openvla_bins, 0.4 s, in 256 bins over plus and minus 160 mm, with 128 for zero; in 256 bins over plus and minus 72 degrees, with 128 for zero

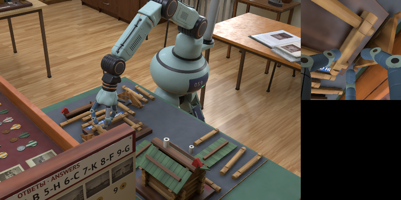R -196 95 1508, -20 93 31, -67 10 -73, 40, tips 0 -28 146, 24 14 147, -25 14 147. Base. Camera 965, 2 -85 -53

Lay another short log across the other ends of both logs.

202 127 128 139 99 113 72 128 128 128 128 128 128 128 128 128 128 128 128
